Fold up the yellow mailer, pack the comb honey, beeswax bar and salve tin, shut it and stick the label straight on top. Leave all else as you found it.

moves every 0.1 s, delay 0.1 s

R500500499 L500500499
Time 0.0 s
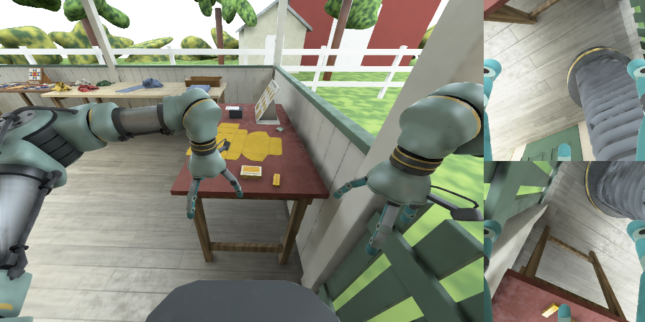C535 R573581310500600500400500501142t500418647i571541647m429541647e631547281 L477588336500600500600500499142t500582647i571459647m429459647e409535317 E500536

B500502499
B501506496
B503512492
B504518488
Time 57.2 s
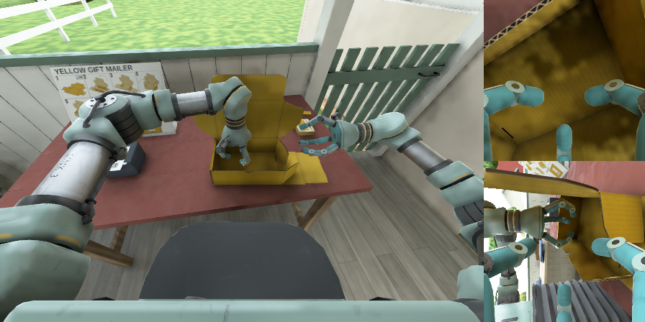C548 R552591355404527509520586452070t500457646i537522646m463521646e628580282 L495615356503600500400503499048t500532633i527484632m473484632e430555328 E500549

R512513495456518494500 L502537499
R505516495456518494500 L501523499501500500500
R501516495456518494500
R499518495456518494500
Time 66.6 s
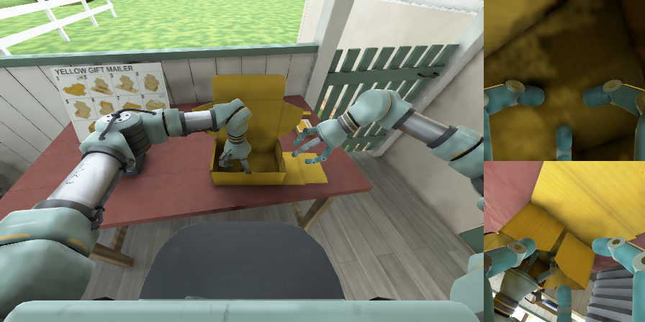C548 R551604354439579506509514401069t500457645i537521646m463521645e626562293 L496627356502600501400502499046t500530632i528485632m473484632e431563328 E500549

R530519502501499484500t500511489i491495489m509495489 Li502497503
R536522503501499480500t500509493i491495495m509495495 Lm500500501
R538525503501498479500i497498499m503498499
R539527503501498479500t500503499i495497500m504497500
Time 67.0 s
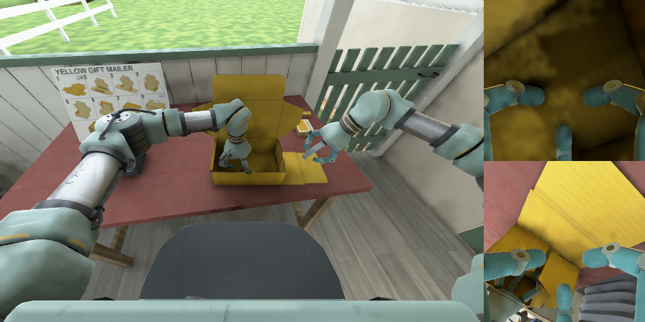C548 R560610355453588506512513402040t500471633i524514633m476514633e626560293 L496627356502600501400502499046t500530632i528485632m473484633e431563328 E500549

R538532503501499480500t500503499m503498500 Lm499500500
R538537502501499481500t500495502i497498499m503498499
R530533501501499485500t500504497i490494495m510495495
R519522501t500504498i497498498m503499498 Li503497503
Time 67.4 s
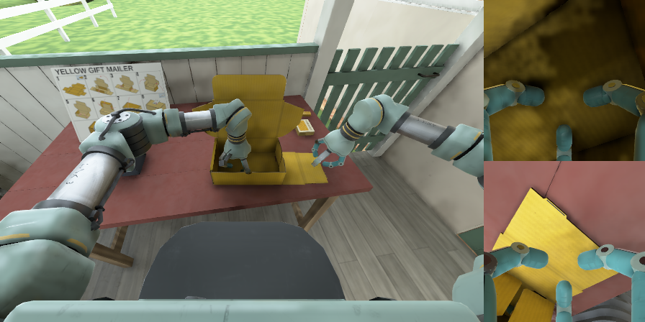C548 R573620356473596506516511402034t500471634i520512632m479512632e626559293 L496627356503600501400503500047t500530632i528484632m472484632e431563328 E500549

Rt500509497i494497497m506497498
R503504500500500498500t500501502i505503503m495503503
Rt500499502 Li503496503
hold
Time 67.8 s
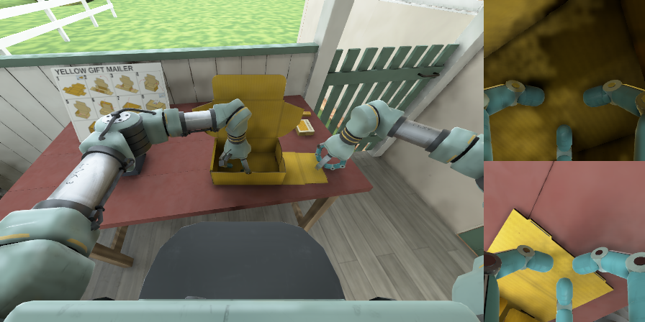C548 R576624356479598506518510402025t500478632i517510631m482510631e626560293 L496627356502600501400502500047t500530632i528484632m472484632e431563328 E500549

R500501500t500496500i505503501m495502501
R498506500
R497509500500501500500m498501500 Lm500501500
R497509500 Lm500501501
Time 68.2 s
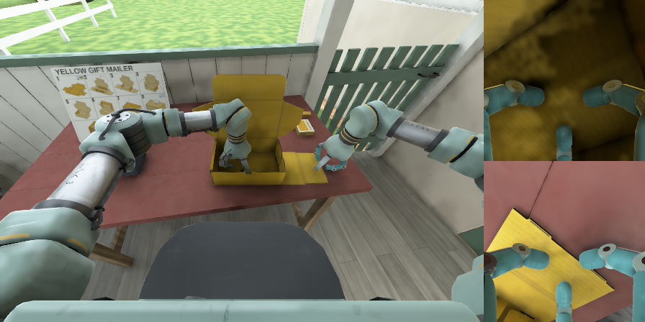C548 R576625356479598506518510402037t500474632i523513633m477513633e626560293 L496627356502600501400502500047t500530632i528484632m472484632e431563328 E500549

hold
hold
hold
R498501500
R495501500
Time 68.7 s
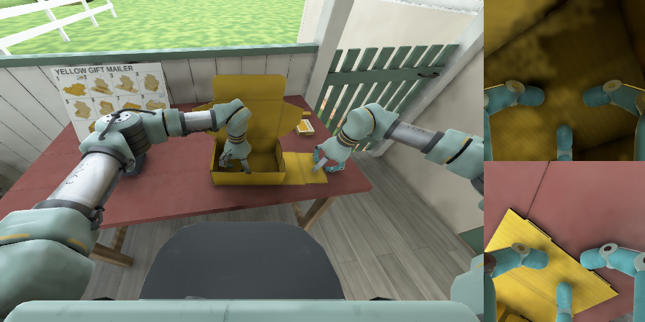C548 R575626356480598507517510402037t500473632i524514633m477513633e626561294 L496627356503600501400503500046t500530632i528484632m472484633e431563328 E500549

R492501500
R492500500500500501500
R495496500500500505500i500500499 Li503495503
R497492500500499510500
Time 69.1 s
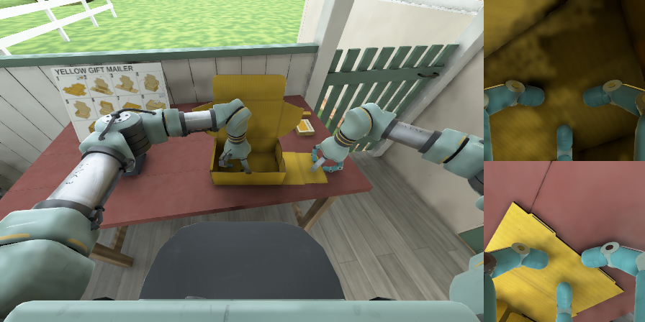C548 R573626356479598507517510402039t500473632i526514633m477513633e625561295 L496627357503600501400503500046t500530632i528484632m472484633e431563328 E500549

R499489500500499514500i495499498 Lm500500501
R499485500500499516500
R498482500500499518500i492498498
R496480500500499521500i491498498 Lm500499500
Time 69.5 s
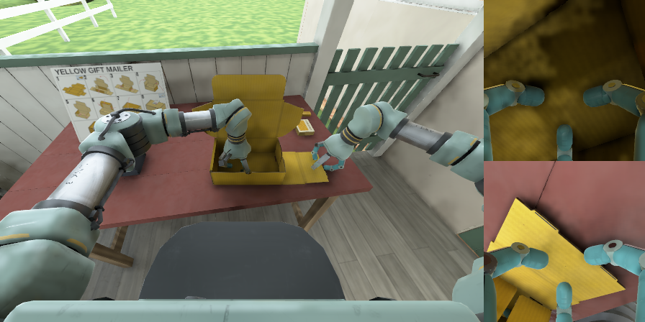C548 R572622356466594506516512402041t500473632i529515634m477513633e627562292 L496627356503600501400503500046t500530632i528484632m472485633e431563328 E500549

R494478500500499523500i489498497
R491478499500498525500
R489478499500498525500i487497496 Li503495504
R487479499500498526500i487497497
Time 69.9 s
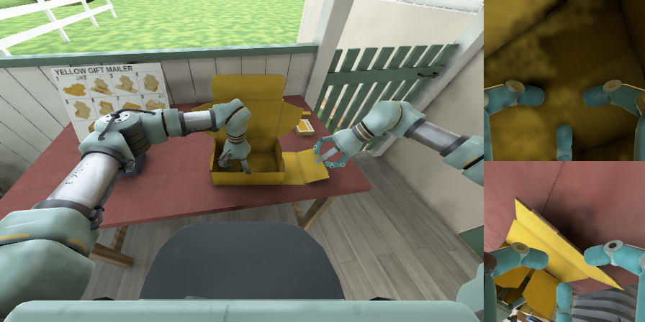C548 R571615356445583506514516402040t500473632i527514632m477513633e629563288 L495627357502600501400502500046t500531632i528484632m473484633e430563328 E500549

R485482500500498526500i489498499
R484484500500499525500i494499501
R482484500500499522500i499501503 Li503495504
R480485500500499519500i502501504
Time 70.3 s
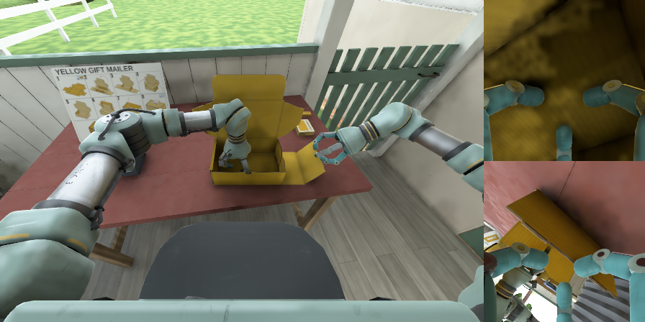C548 R566608355425565504511519403032t500473632i515511629m477513633e630566286 L496627356503600501400503500046t500530632i528484632m473484633e431563328 E500549

R484490500i504502504 Lm499500501
R490495500500500507500i506502504
Ri507503503
Ri507503503
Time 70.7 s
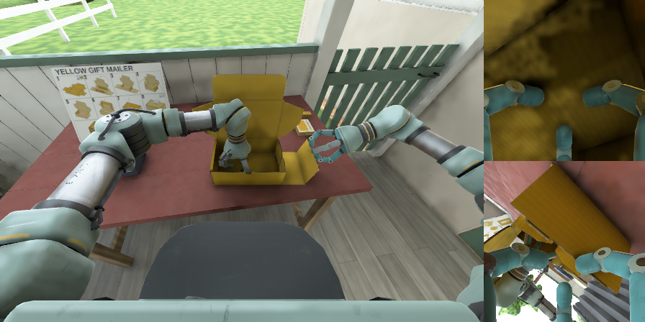C548 R561604355417555504509521403034t500473632i518512631m477513633e629569286 L496627356503600500400503500046t500530632i528484633m472484633e431563328 E500549

R500502500i507503503
Ri507503503
Ri508503503
Lm499500500
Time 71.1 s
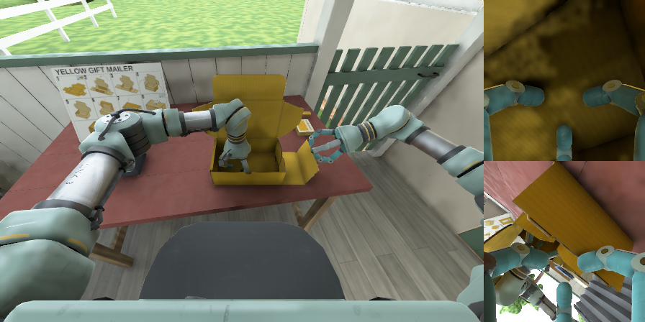C548 R561604356416555504509521403035t500473632i520513631m477513633e629569286 L496627357503600501400503500046t500530632i527484633m472484633e431563328 E500549

Ri508503504
Ri508503504 Li504494503
R496496501i509503504
R491485501
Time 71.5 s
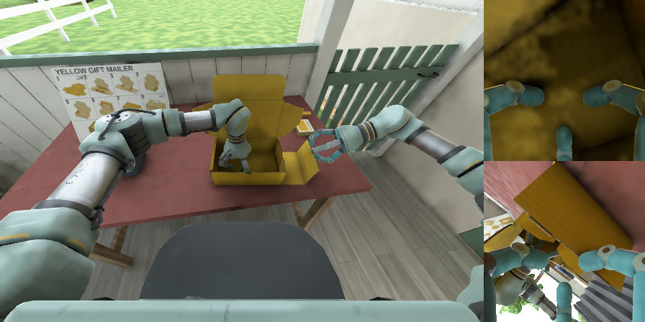C548 R561603356416555504509521403036t500473632i521513631m477513633e629569286 L496627357503600501400503500047t500530632i528484633m472484633e431563328 E500549

R482475501501500501500i508503504
R476467501501501501500i505502503
R467465501501502500500i502501502e497487508
R458465500501503499500i499500501e494485513
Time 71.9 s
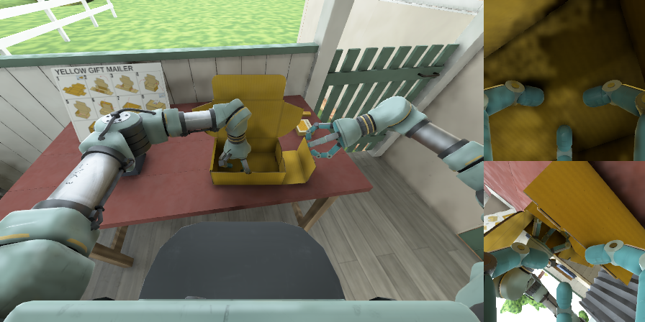C548 R555595356416554505509521403042t500473632i530516635m477513633e629568287 L496627356503600501400503500047t500530632i528484632m472484632e431563328 E500549

R450471500501503498500i496498499 Lm500500501
R444477499501503497500i494498497 Li504495504
R441485499501503496500i495498497
R439492499501503495500
